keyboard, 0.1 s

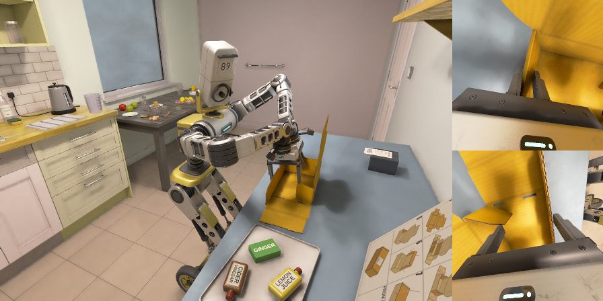R 230 516 842, 15 99 -8, -87 17 46, 101. L 351 530 993, 44 88 -16, -42 4 -91, 21. Base. Camera 1434, -1 42 91, 100 2 0

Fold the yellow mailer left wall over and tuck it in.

R> f5 s1 k1 l1 L> a2 r37 s7 k3 e2 j1 x6
